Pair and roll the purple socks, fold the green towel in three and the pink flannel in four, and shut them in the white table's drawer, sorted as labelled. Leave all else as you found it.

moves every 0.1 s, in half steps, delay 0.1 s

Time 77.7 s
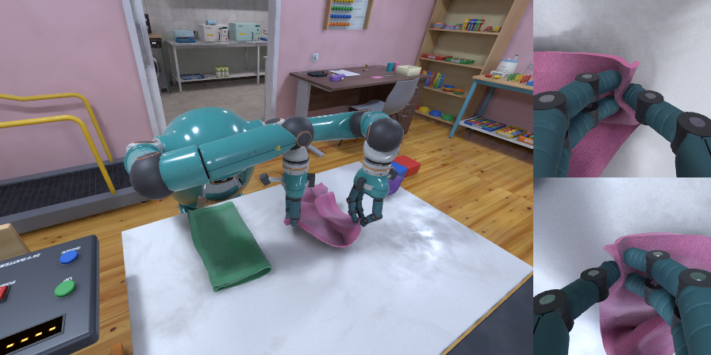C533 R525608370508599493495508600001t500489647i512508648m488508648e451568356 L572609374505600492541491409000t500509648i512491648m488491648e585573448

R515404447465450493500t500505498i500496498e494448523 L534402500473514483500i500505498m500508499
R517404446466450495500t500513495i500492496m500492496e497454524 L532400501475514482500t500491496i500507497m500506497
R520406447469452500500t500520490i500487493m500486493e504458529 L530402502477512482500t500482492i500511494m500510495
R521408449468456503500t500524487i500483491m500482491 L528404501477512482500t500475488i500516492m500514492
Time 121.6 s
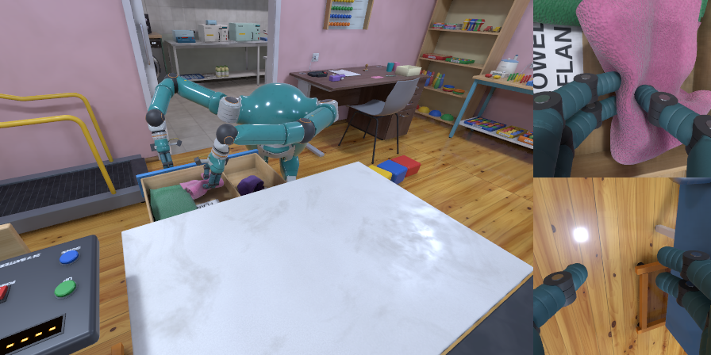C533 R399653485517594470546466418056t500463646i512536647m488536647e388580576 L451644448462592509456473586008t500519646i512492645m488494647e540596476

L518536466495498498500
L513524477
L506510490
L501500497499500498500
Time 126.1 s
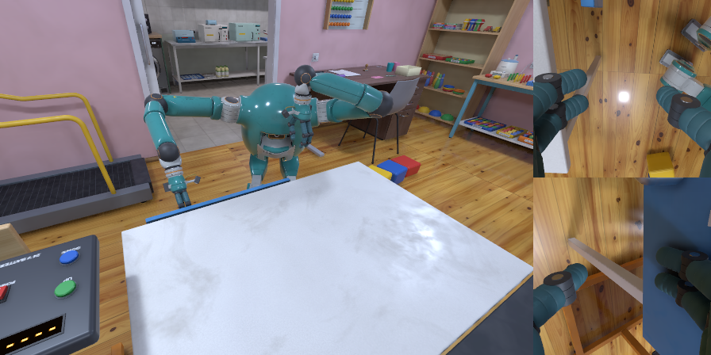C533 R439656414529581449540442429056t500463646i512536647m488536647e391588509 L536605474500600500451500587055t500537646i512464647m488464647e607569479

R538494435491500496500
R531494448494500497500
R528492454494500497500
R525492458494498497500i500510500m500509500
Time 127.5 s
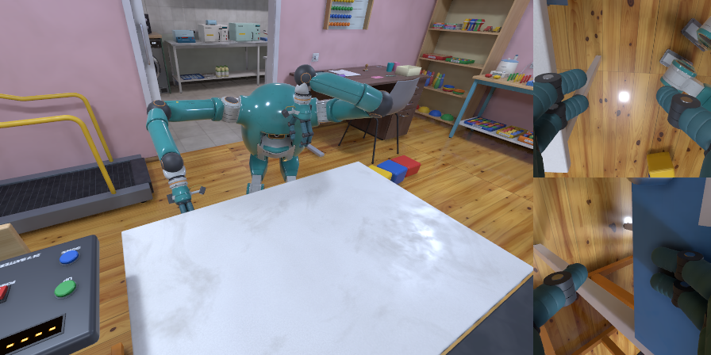C533 R445657403532575443537434435051t500463646i512531646m488531646e395591501 L536605474500600500451500587055t500537646i512464647m488464647e607569479

Ri500523501
Ri500523500m500523500
R513494482t500497500i500528499m500528499 Lt500505500i500495500m500495500
R498484510t500488500i500538497m500538497 Lt500513500i500487500m500487500
R482472539t500480500i500549493m500549493 Lt500521500i500479500m500479500
R470458559t500475500i500551488m500551488 Lt500526500i500476500m500474500
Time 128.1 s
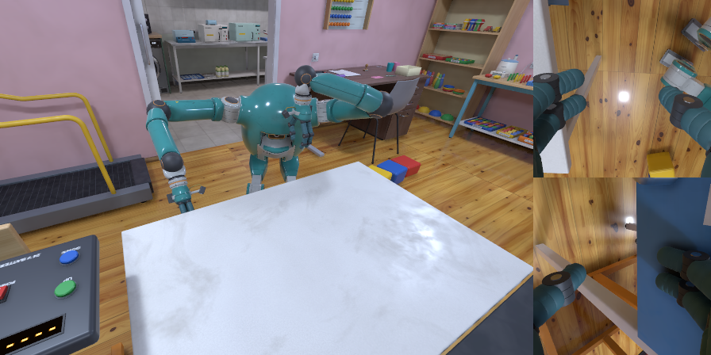C533 R444656405532576444538435434064t500460646i512540647m488540647e394590503 L537605474500600500451500587063t500541646i512460647m488460647e608569479

R462452569t500472499i500549480m500549480 Lt500527499i500477500m500477500
R458444576t500479499i500515496m500516496 Lt500518500i500485500
R458430576t500489500i500490508m500490508 Lt500510500i500488499m500489499
R458420576t500496500i500478514m500478514 Lt500504500
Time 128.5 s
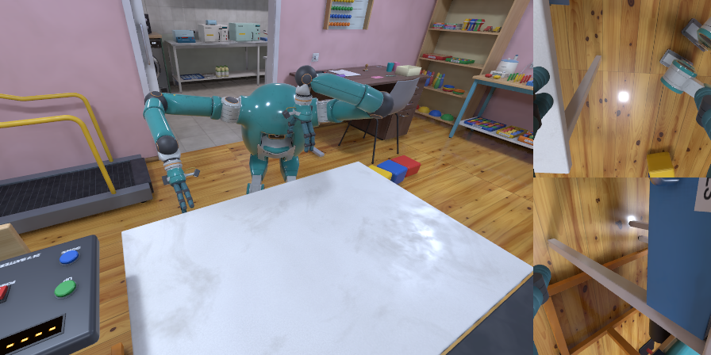C533 R436646419532576444538435434126t500429646i512597633m488597632e387585519 L537605474500600500451500587122t500572646i512433647m488432647e608569479

R462424569m500482510 Lt500501500
R476456542i500490504
R495486512m500496502
hold
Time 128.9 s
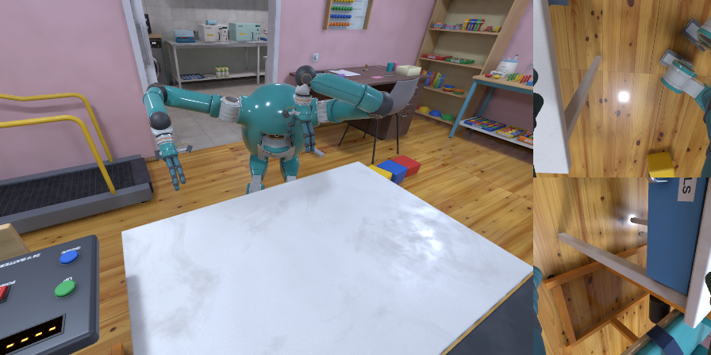C533 R428631433532576444538435434126t500424646i512576646m488576646e383582536 L537605474500600500451500587126t500575646i512426646m488426646e607569479

hold
Rm500499500
hold
hold
L497498504
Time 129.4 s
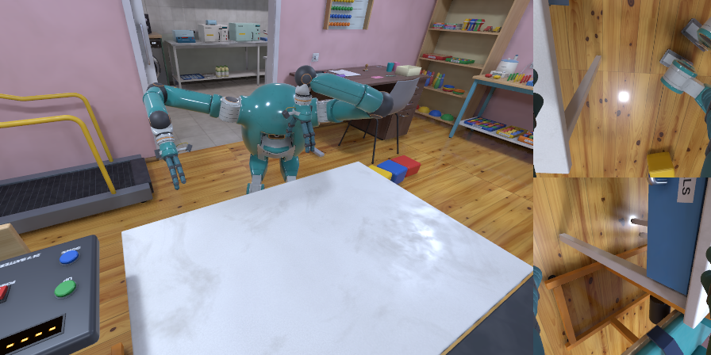C533 R429631433532577444538436433126t500425646i512574646m488574647e383582535 L537605474500600500451500587126t500575646i512426646m488426646e607569479

hold
hold
hold
hold
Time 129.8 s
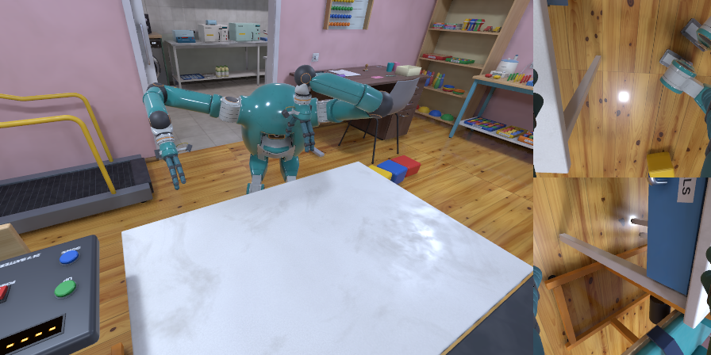C533 R429631433532577444538436433126t500425646i512574646m488574647e383582535 L536605474500600500451500587126t500575646i512426646m488426646e607569479

hold
hold
hold
hold
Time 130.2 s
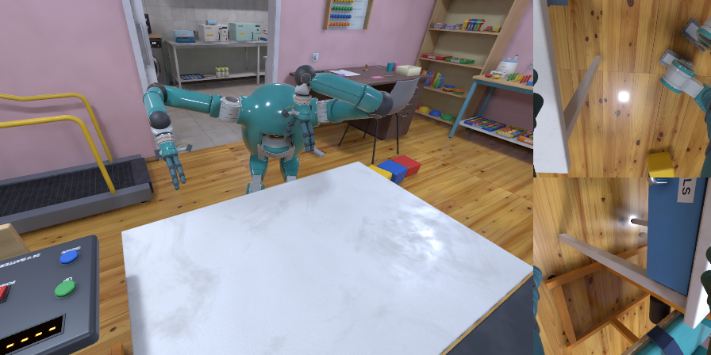C533 R429631433532577444538436433126t500425646i512574646m488574647e383582535 L536605474500600500451500587126t500575646i512426646m488426646e607569479

hold
hold
hold
hold
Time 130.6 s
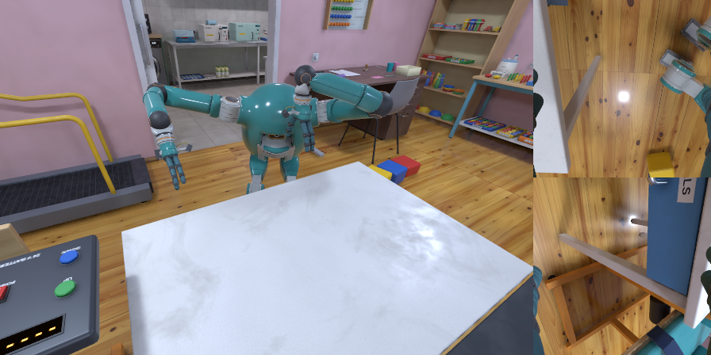C533 R429631433532577444538436433126t500425646i512574646m488574647e383582535 L536605474500600500451500587126t500575646i512426646m488426646e607569479

done
